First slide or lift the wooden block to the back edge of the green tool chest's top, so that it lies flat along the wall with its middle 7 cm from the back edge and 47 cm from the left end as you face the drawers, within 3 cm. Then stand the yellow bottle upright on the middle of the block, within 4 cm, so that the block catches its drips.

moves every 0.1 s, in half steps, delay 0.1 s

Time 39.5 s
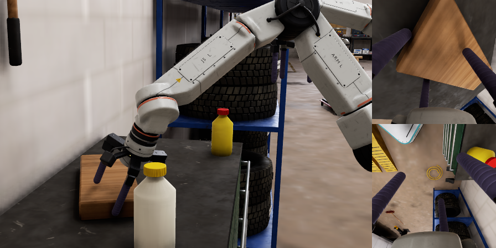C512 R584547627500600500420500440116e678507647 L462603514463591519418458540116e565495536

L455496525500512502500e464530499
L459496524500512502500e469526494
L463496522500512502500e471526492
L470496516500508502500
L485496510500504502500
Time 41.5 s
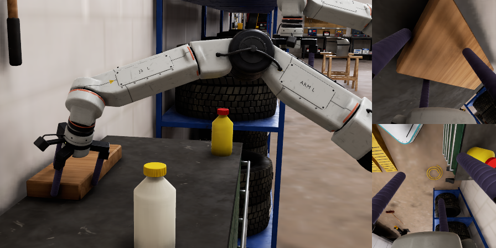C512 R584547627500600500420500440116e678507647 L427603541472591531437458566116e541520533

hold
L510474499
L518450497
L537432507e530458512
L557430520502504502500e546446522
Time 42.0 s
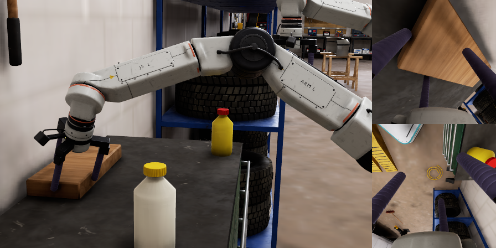C512 R584547627500600500420500441116e678507646 L428599542471591531438458566116e543517532

L573444544504510501500
L583468561504514501500
L585480571506518501500e555454520
L585484575508522501500e551460517
L585484575508524501500e548464509
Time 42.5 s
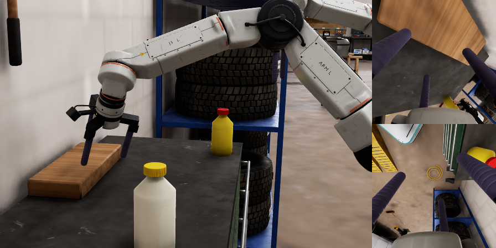C512 R585547627500600500420500440116e678507646 L450586557473588539447453571116e562498539

L587482574510526501500e545468502
L589482574510526501500e542472498
L587484574510528503500e540474494
L587484574510528503500e535478491
L587484574510528503500e533480491
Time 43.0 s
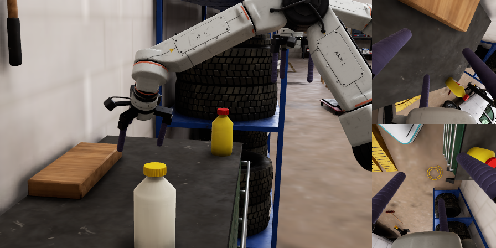C512 R585547627500600500420500440116e678507646 L473582578482583552467445577116e576488538

L587482574510528503500e529482492
L589482574512528500500e527486490
L589482574512528500500e523488491
L587482574510528503500e521490493
L587482572510528503500e520490497
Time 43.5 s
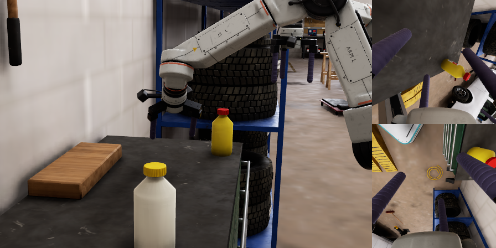C512 R584547627500600500420500440116e678507646 L497578598495577563489437576116e586483535

L589482572510526503500e514492486
L589482572510524501500e501494462
L587482570508522501500e489496451
L582482567508518501500e489498463
L578484564506516501500e493500481
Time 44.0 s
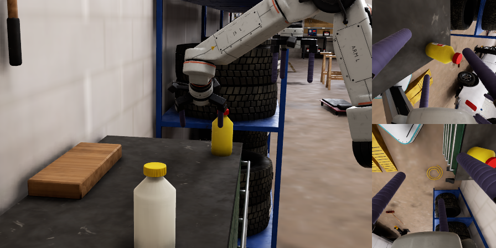C512 R584547627500600500420500441116e678507646 L520574618508572569507430571116e589481526

L564488553504510501500e500500498
L546490540e507498509
L527494520502502500500e503500510
hold
hold
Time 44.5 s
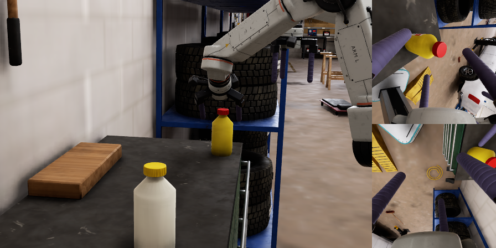C512 R585547627500600500420500441116e678507646 L533572629512570570512429569116e591480526

hold
L504514516e479508511
L507530533498500500500e462514516
L508540541e452520517
L508544541e450524517
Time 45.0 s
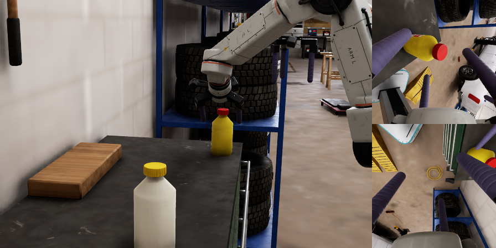C512 R585547626500600500420500440116e678507646 L533575632513570570512429569116e587482527

L507536537e456522516
L508526529e462520514
L509522523e467518513
L507520521e472518514
L504510514e481512511
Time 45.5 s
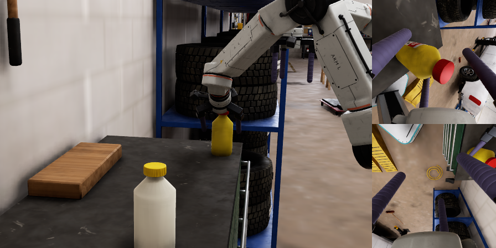C512 R584547626500600500420500440116e678507646 L535586643513571570512429569116e575488531

Le493506507
hold
hold
hold
hold
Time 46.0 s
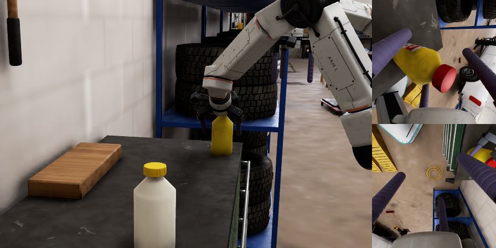C512 R584547627500600500420500440116e678507646 L535587644512570570512429569116e574488531

L504502501498500500460e490506503
L505504503498500500460e486508502
L503500504500500500460e488506504
Le495504505
L504498499500500502460
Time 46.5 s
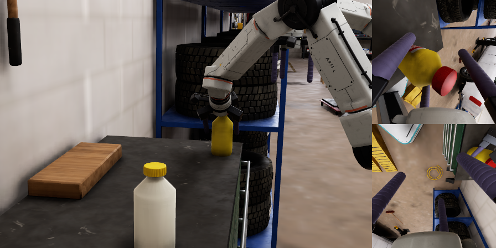C512 R584547627500600500420500440116e678507646 L535588644513571569512429570086e573489531

L504494499500500502460
L502476498500500500460e499498496
L500452498500500500460e502494484
L495432495e505494475
L490424489e504496473
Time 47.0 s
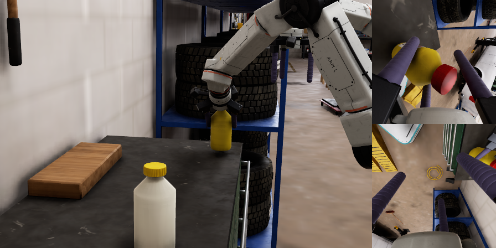C512 R584547627500600500420500440116e678507646 L534579644512571569512429570082e574487526

L486430488
L484448488
L491472493
hold
hold
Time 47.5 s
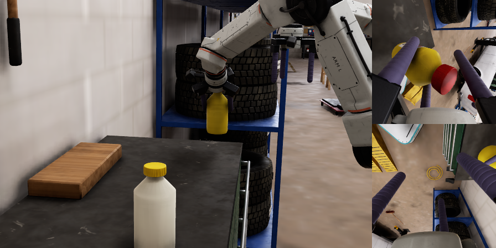C512 R584547627500600500420500440116e678507646 L531568642512571569512430570082e576486522

hold
hold
hold
hold
hold
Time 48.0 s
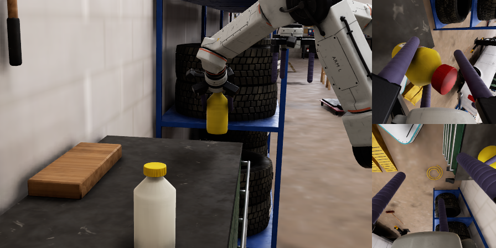C512 R584547627500600500420500440116e678507646 L531568642512571570512429570082e576486522

hold
hold
hold
hold
hold
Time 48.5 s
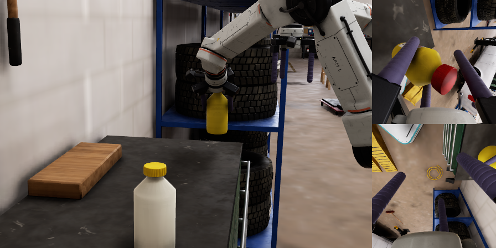C512 R584547627500600500420500440116e678507646 L531568642512571570512429570082e576486522

hold
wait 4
L481496479500496500500
L456496458500490500500
L437496440500484500500e495502477
L427496430500480500500e501500476
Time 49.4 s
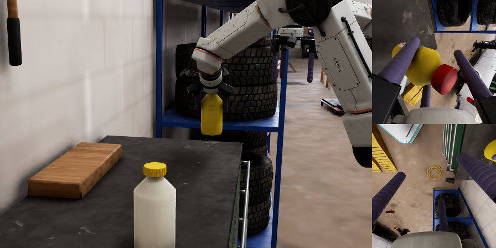C512 R584547627500600500420500441116e678507646 L524568636509571570509429570082e575487519

L425496426500476500500e501500476
L423498428498474500500e506496485
L421496428498472502500e517490508
L421496428498470502500e521488519
L421496428500470500500e510494517
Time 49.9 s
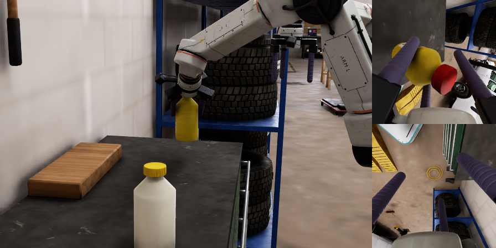C512 R584547627500600500420500440116e678507646 L501569616492571570491429570082e577485513

L419496427500470500500e499500510
L415498429498468500500e493504507
L413498432498468500500e487506510
L414496436500470502500e482510517
L413496440500470502500
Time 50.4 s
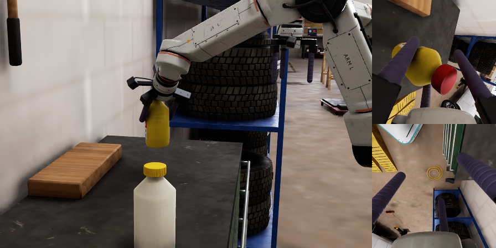C512 R584547626500600500420500440116e678507646 L474569595470571564470429564082e576486515

L409496444498470500500
L406496449498472500500
L401496460500476502500e452528535
L399496470500478502500e445538542
L397496484500482502500e436550544
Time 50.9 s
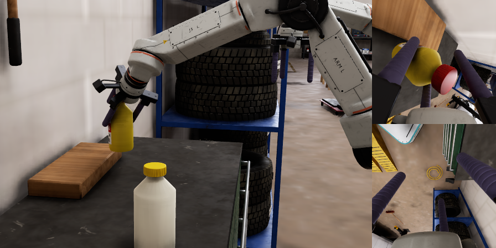C512 R584547627500600500420500440116e678507646 L446569583456571555455430555082e565492523

L400498494500488502500
L413506498500492502500
L429514498
L455518498
L482522501
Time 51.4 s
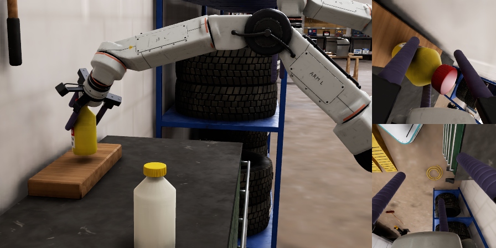C512 R584547627500600500420500441116e678507647 L424572582452571552452430552082e552505528

L496520501
L504516501
L504508501
hold
hold
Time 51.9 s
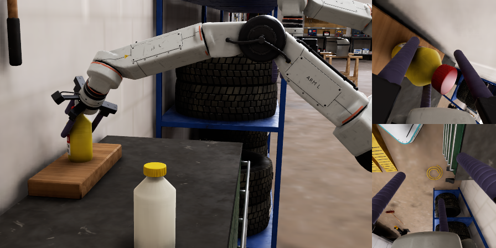C512 R585547627500600500420500440116e678507647 L423577582452571552452429552082e548509528

hold
hold
hold
hold
hold
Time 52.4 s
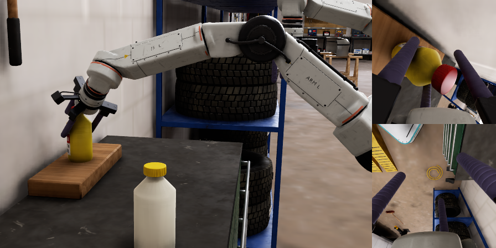C512 R584547627500600500420500440116e678507646 L423577582452571552452429552082e548509528

hold
L504500499500500500534
hold
hold
hold
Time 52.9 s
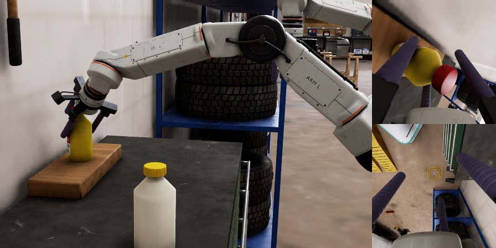C512 R584547627500600500420500440116e678507646 L423577582452571552452429552109e548509528

hold
hold
hold
L511488492
L520474483
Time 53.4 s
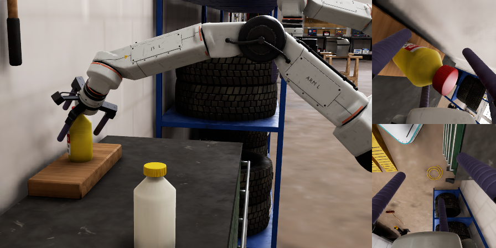C512 R584547627500600500420500440116e678507647 L423576581452571552452429552116e549508528

L530458471e521474491
L539444462
L544434457
L546430455
L542432456
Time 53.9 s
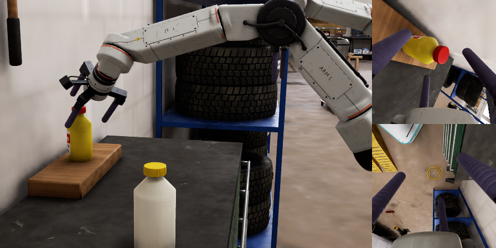C512 R585547627500600500420500440116e678507646 L432563572451570552453429552116e557499522

L539436460e534472485
L534446467e529478492
L527456476
L518474485
hold
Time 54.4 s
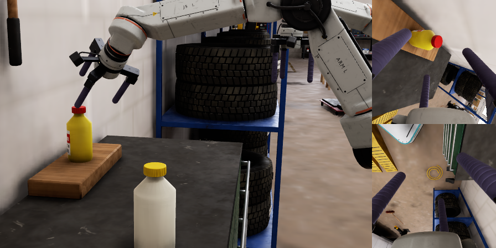C512 R584547627500600500420500440116e678507646 L440549563451570552452429552116e568491517

hold
hold
hold
hold
L506494501
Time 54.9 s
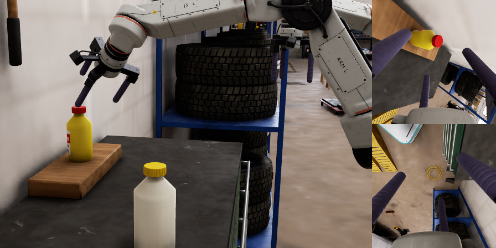C512 R584547627500600500420500440116e678507647 L440549563452571552452429552116e568490516

hold
hold
hold
hold
hold
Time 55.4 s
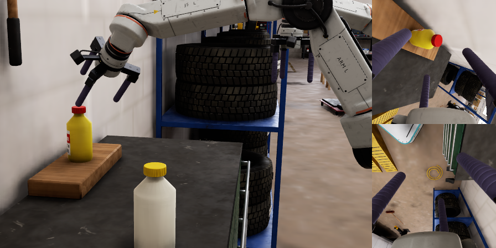C512 R584547627500600500420500440116e678507647 L440549563452571552452429552116e568490516

L504496499
hold
hold
hold
hold
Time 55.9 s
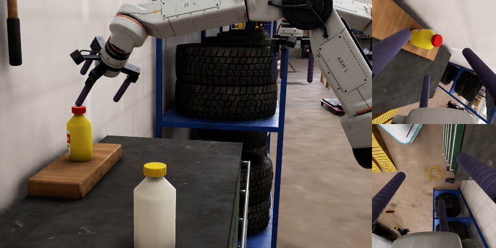C512 R584547627500600500420500440116e678507647 L440549563452571552452429552116e568490516

done
